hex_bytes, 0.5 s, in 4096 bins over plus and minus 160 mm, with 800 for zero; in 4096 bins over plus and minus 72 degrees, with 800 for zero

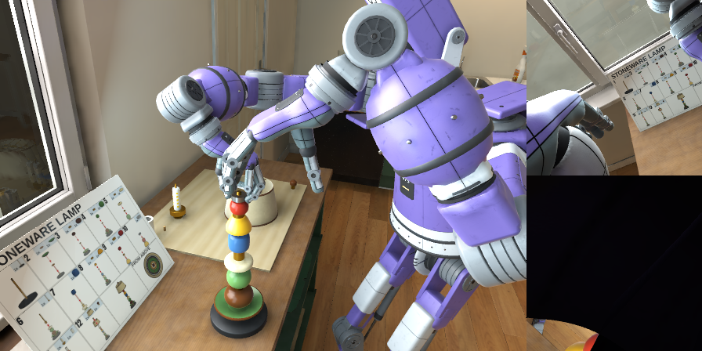R -40 380 693, 0 100 0, 99 0 -13, 27, tips 15 25 124, 24 67 125, 6 68 126, -10 40 66. L 24 240 475, 0 100 0, 100 0 -9, 96, tips 15 12 123, 21 -106 124, 4 -106 125, -13 -107 122. Base. Camera 722, 1 44 90, 100 -3 0

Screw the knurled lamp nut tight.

7FF80B7FC806804BA3E6781589B7D47F47C77E78017D27E88008007E1800800800800800800000800800800800800800800800800800800800800800800
